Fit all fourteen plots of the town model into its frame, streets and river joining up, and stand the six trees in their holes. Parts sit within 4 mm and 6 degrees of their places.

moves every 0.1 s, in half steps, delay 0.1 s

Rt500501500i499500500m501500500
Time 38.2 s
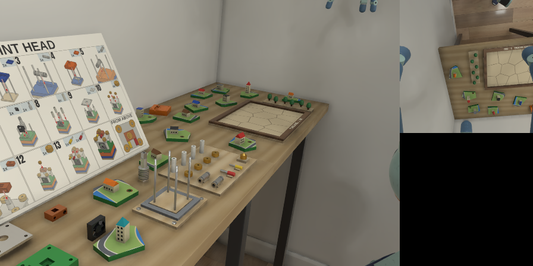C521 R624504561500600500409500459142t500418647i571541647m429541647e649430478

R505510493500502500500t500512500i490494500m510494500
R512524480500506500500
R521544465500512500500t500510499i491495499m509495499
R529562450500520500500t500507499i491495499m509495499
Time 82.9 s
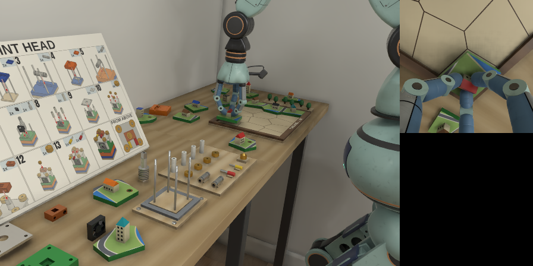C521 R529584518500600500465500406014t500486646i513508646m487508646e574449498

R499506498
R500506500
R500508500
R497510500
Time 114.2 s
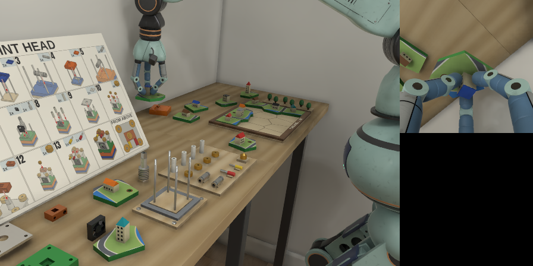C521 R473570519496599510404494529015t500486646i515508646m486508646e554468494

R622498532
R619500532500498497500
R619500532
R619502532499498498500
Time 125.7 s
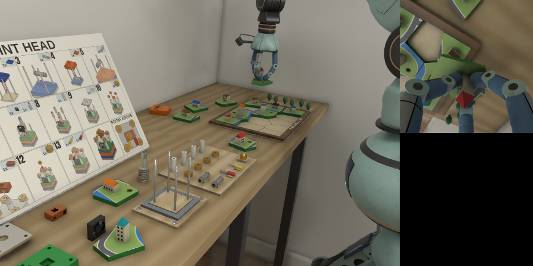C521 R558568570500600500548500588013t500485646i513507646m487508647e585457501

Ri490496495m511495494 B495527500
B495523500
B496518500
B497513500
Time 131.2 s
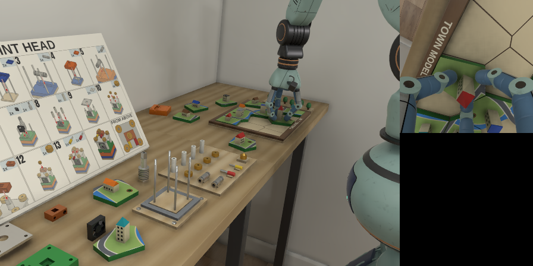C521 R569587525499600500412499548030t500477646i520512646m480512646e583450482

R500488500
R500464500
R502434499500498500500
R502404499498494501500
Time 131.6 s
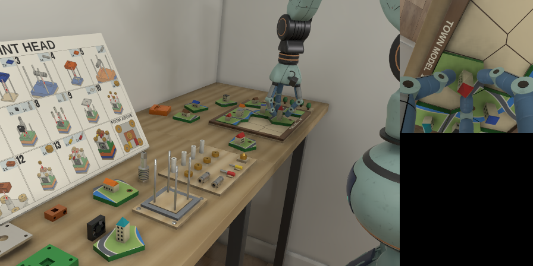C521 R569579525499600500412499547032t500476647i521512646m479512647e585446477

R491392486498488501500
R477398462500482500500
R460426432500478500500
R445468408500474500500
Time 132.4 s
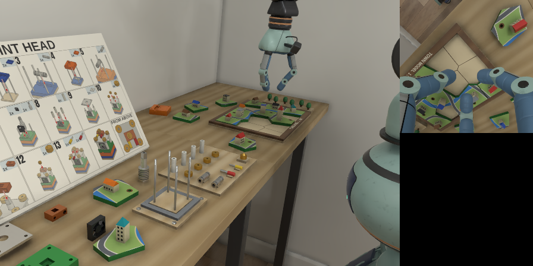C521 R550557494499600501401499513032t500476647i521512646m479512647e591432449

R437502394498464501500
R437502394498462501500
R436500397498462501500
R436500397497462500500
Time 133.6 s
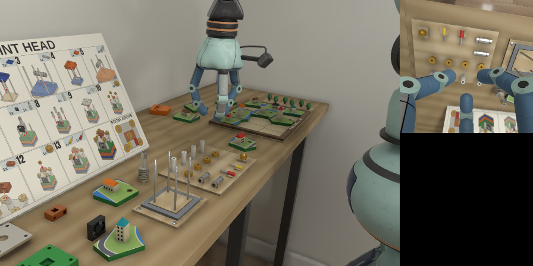C521 R509557426500600501427501432032t500476647i521512646m479512647e573437434

R435502393497462500500
R435502395497464500500
R434502394498466501500
R435500393498468501500
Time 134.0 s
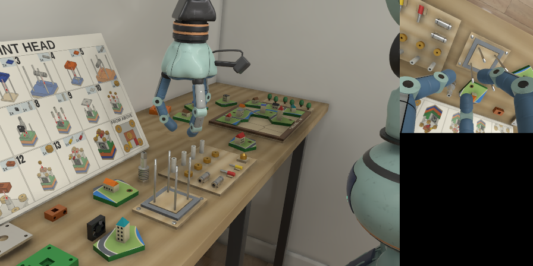C521 R494557402500600501448501414032t500476647i521512646m479512647e561444424

R435500393498470501500
R434502391498472501500
R439510397498476501500
R444524406498480501500
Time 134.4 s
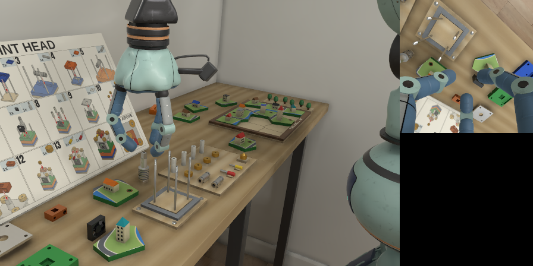C521 R482557382500600501465501406032t500476647i521512646m479512647e553452415

R460536432498486501500
R480544470
R496536495
R500518503498500501500
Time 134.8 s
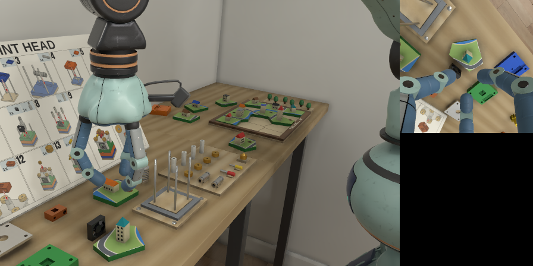C521 R475566370500600501473501404032t500476647i521512646m479512647e544465405

hold
hold
R501500502
R503508500500492500500
R504520499500480500500
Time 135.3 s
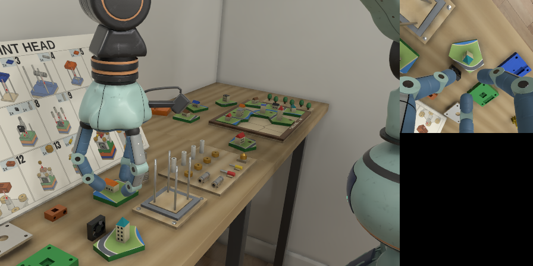C521 R475567370500600500474500403032t500476647i521512646m479512647e544465405

R504536499500464500500
R504550499498446501500
R504562499498448501500
R504568499500468500500
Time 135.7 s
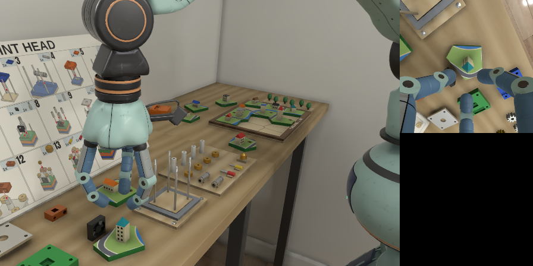C521 R476574370500600500500500400032t500476647i521512646m479512647e542467404

R502564499500486500500
R500546500
R500526500
R500510500
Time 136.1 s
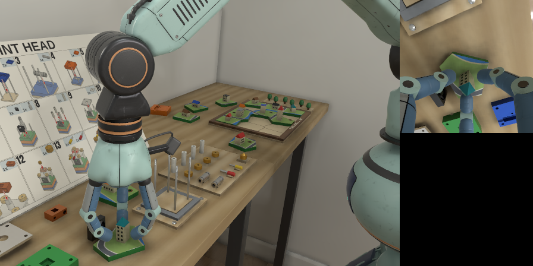C521 R476587370500600500516500401032t500476647i521512646m479512647e539474403

hold
hold
hold
Rt500505500i497498500m504497500
hold
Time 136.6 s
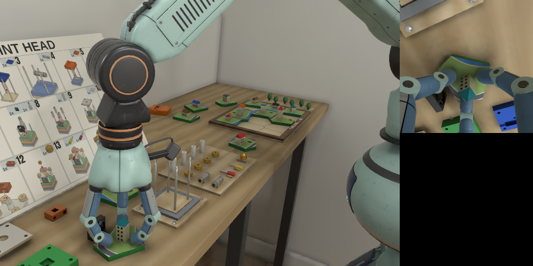C521 R476588370500600500515500401030t500477647i521512646m480512647e538474403

Rt500505500i497498500m504497500
Rt500505500i496498500m505497500
Rt500505500m505498500
Rt500505500i496498500m505498500
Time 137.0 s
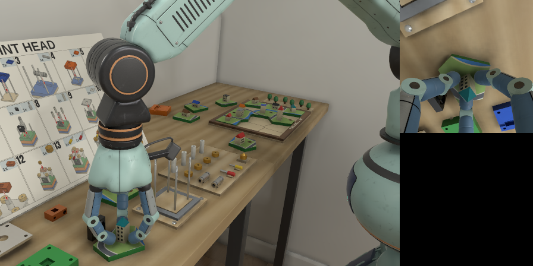C521 R476588370500600500515500401018t500484647i516509646m485508647e538474403

Rt500503500i496498500m505497500
Rt500499499i496498500m500499499
Rt500503498i497499498m504497497
Rt500507497i494496496m509495495
R500500500t500509497i494496496m510495495
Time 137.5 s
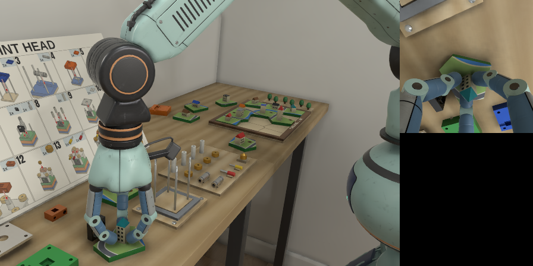C521 R476588370500600500515500401015t500485646i514508646m486508647e538474403

Rt500506498i495497498m508496497
R500486500m507495497
R500466500
R502436499i494497497m507494496
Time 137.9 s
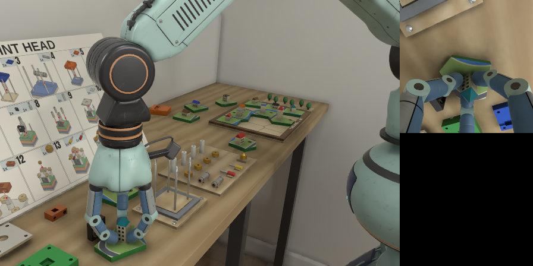C521 R476587370500600500515500401014t500486646i515508646m487508647e539474403

R502406499500502500500
R506392513502506499500
R514392535502512499500
R526416567500516500500t500506497i492497496m508494495
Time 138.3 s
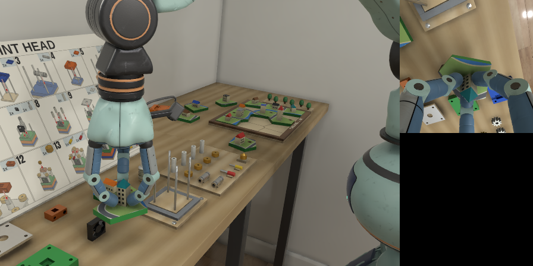C521 R477569370500600500513500401014t500486647i515508646m487508647e544464406

R539458598500518500500t500507497i491496496m509493495
R547488617502520499500
R548498621502520499500m510493495
R548500621500522500500t500508496
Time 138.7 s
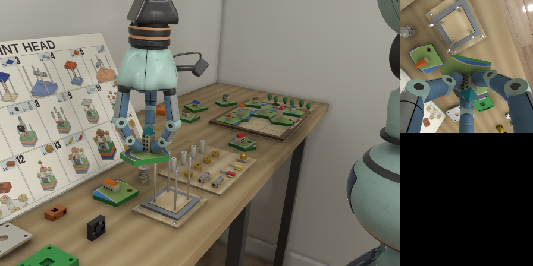C521 R484557390499600500500500400014t500486647i514508646m487508647e554450418

R548502618502524499500
R547500617502524499500
R547500617502526499500
R548500618502526499500
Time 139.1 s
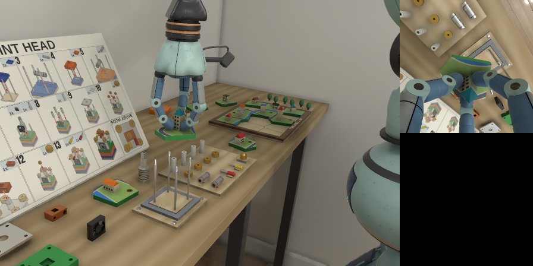C521 R496557419499600500480499402014t500487646i514508646m487508647e566441432

R548500618502526499500
R545500615502526499500
R545502618502528499500
R547500617502528499500
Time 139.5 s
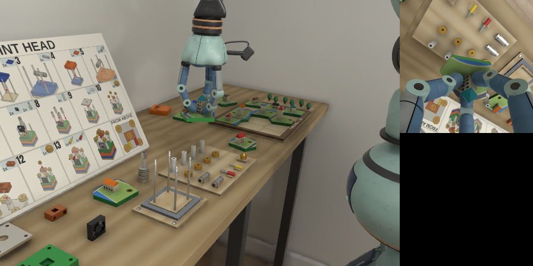C521 R506558442499600500463499407014t500487646i514508646m487508647e572438439

R547500617502528499500
R545500615502528499500
R545500618502528499500
R545502618503528500500
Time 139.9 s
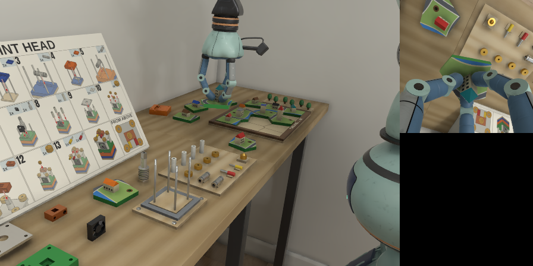C521 R518558471499600499441499419014t500487646i514508646m487508647e578437448

R544502617503526500500
R544500617502526499500
R546500620502526499500
R545500621502526499500
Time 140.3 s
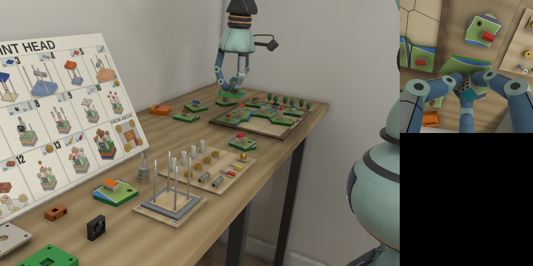C521 R527558493499600500428499431014t500487646i514508646m487508647e580438454

R546502620502524499500
R545502621503524500500
R545500618503522500500
R546500623502520499500
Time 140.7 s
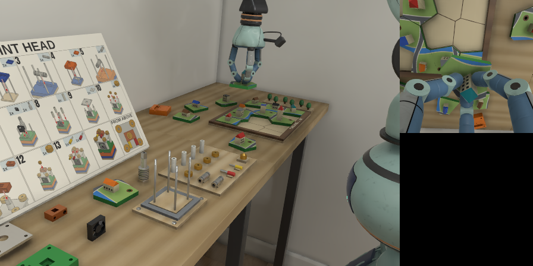C521 R539558523499600500415499448014t500487646i514508646m487508647e580443468

R548502621500520500500
R543522612500518500500
R535554593502516499500
R523582563503512500500t500507497m510492494
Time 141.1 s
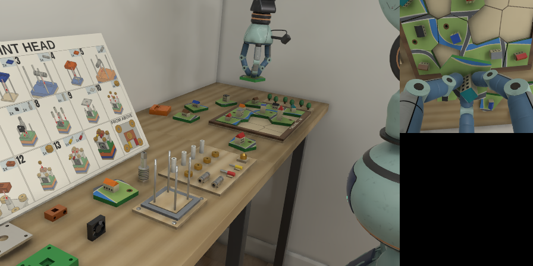C521 R549559545499600499409499459014t500487646i514508646m487508647e581450480

R510598528503506500500
R501590504503504500500
R496566498
R499540498
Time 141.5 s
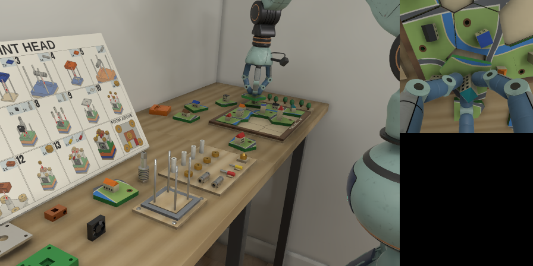C521 R552578554499600500406499465014t500486646i514508646m487508647e578461492

Rt500506497i493498497m508493495
R499504498t500505498i494498498m507494496
R499500498
hold
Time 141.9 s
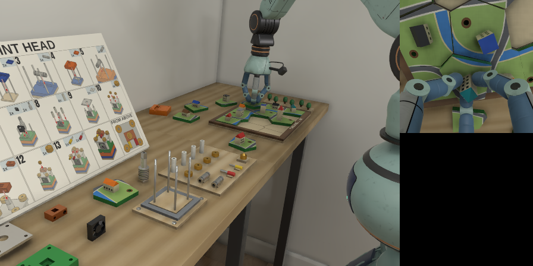C521 R552584554499600501406499465014t500486647i514508646m487507647e577463493

Ri494498497
R500502503500504500500
R500504503500506500500
R500506500t500506497i494497497
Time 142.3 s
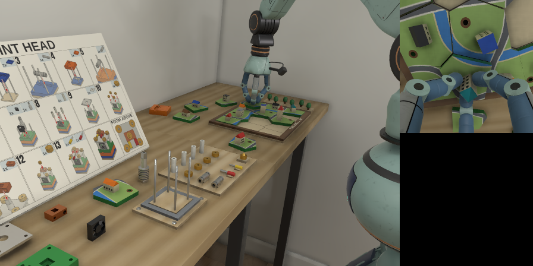C521 R552584554499600501406499467014t500486647i514508646m487507647e577464494

R500506500
R500508500m508494495
R500510500i493497497
R500510500
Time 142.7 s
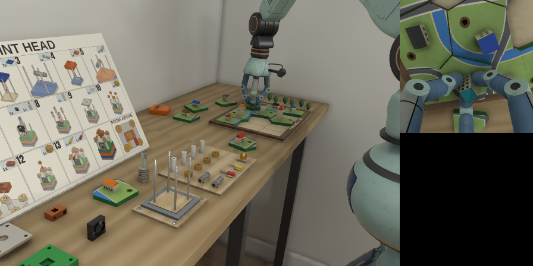C521 R552586554499600501405499468014t500486647i514508646m487507647e577465494

R500508500
hold
R500502500
hold
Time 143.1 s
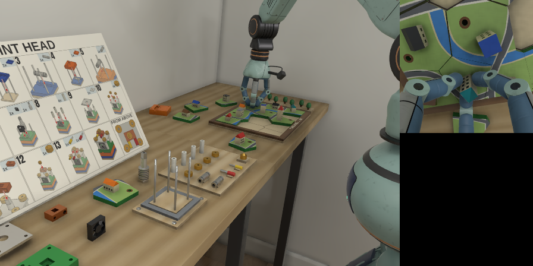C521 R552587554499600501405499468014t500486646i514508646m487507647e577465495

hold
Rt500505498i495498498m506496497
Rt500502499i498499499m502499499
Rt500499500i501501500m499500500
Rt500497500i503502500m497501500
Rt500495500i504502500m496502500
Rt500490500i507504500m493504500
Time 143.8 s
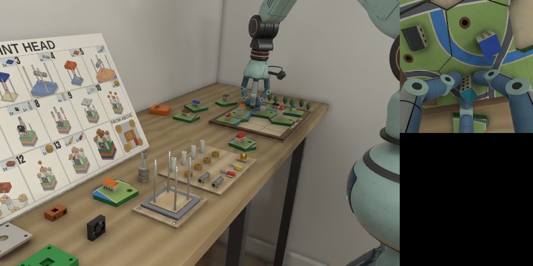C521 R552587554499600501405499468020t500483647i517510646m484509647e577465495

Rt500493500i504502501
Rm497502500
R500496500
R500480500
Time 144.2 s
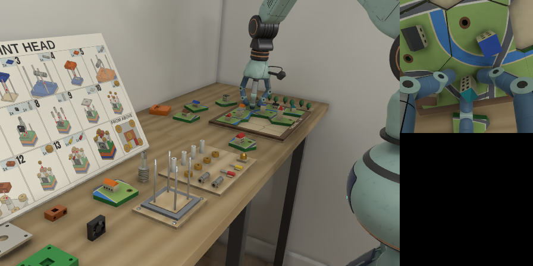C521 R552587554499600501405499468032t500476647i521512647m479512647e577465495

R500458497500502500500
R498432488499508498500
R494416474499514498500
R487434440500522500500
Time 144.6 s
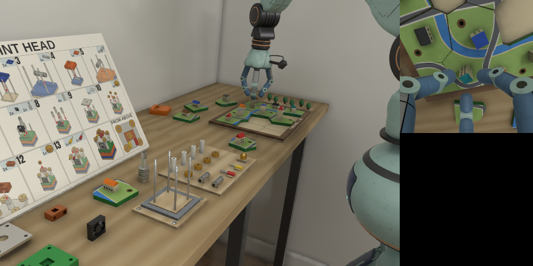C521 R551573551499600501404500473032t500476647i521512647m479512647e579457488

R481466410500530500500
R478486397499536498500
R476494395497540500500
R478496394497542500500
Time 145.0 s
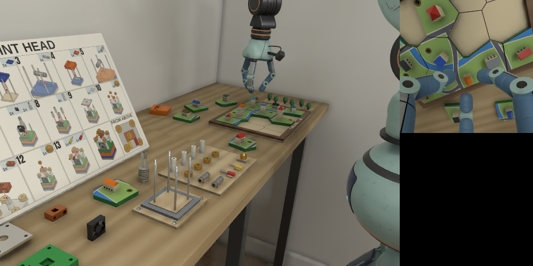C521 R547568533500600501400500496032t500476647i521512647m479512647e579449478

R478498397497542500500
R478498397497542500500
R478498397499542498500
R479496396500540500500
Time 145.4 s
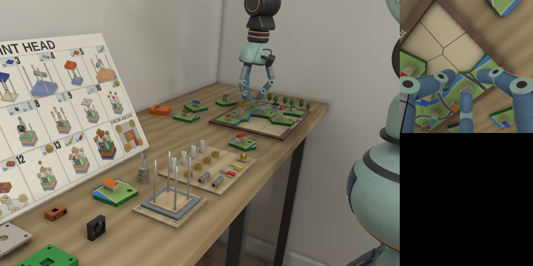C521 R541568507500600501405500531032t500476647i521512647m479512647e579441462

R478496394498538501500
R479496398497532500500
R481498410497526500500
R484498430498518501500
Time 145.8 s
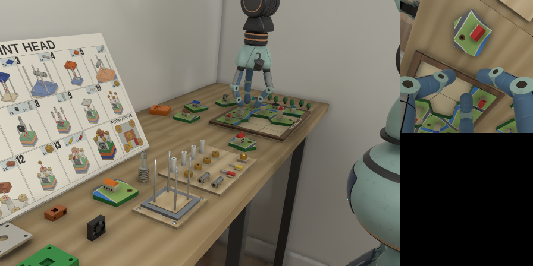C521 R537567485500600501416500554032t500476647i521512647m479512647e581437452

R489498455498510501500
R495500478
hold
R500500500
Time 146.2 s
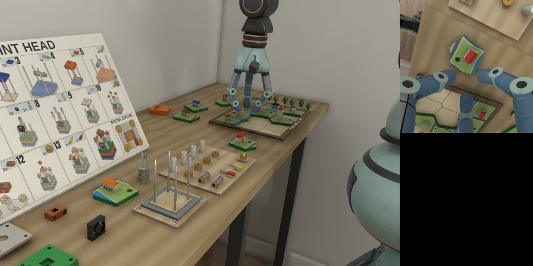C521 R535567478500600500418500557032t500476647i521512647m479512647e581436450

hold
R500502500500502500500
R497512500500510500500
R496522498500520500500
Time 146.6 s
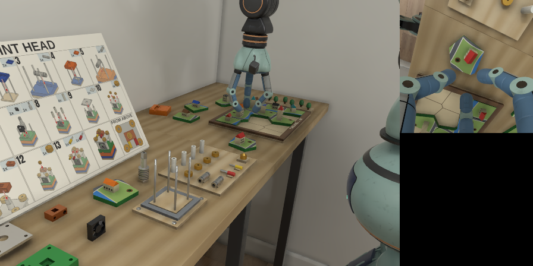C521 R535568478500600500420500560032t500476647i521512647m479512647e580436450

R495534497500536500500
R493542495499550498500
R493546495500556500500
R493548495500556500500
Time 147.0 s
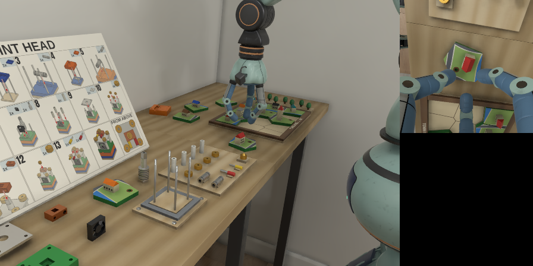C521 R534577477500600500445500583032t500476647i521512647m479512647e573440454

R496548495500542500500
R499546498500522500500
R500538500
R500528500
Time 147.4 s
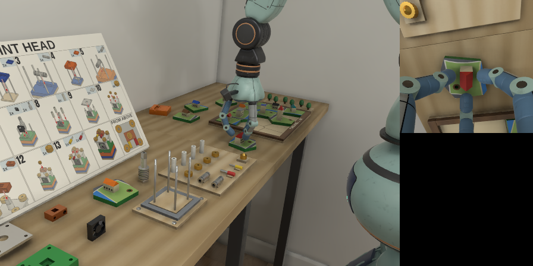C521 R533587477500600499463501593032t500476647i521512647m479512647e566446458

hold
R500504500
hold
hold
Rt500505500i495497500m505497500
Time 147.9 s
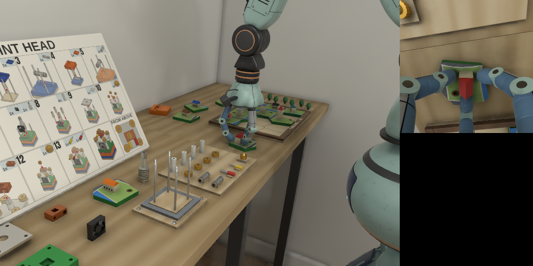C521 R533588477500600499463501593032t500476647i521512647m479512647e565447458

hold
Rt500505500i495497500m505497500
Rt500505500i495497500m505497500
Rt500505500i495497500m505497500
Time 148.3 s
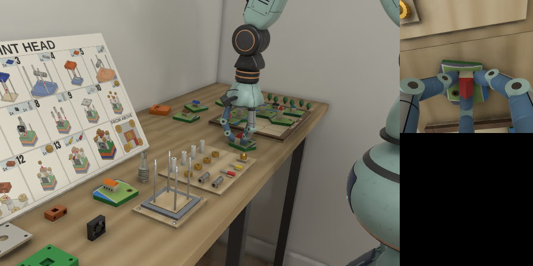C521 R533588477500600499463501593020t500482647i516509647m485509647e565447458

Rt500500499i499499500m505497500
Rt500502499i496498498m503498498
Rt500506497i492495495m507496495
Rt500510496i488493493m509495494
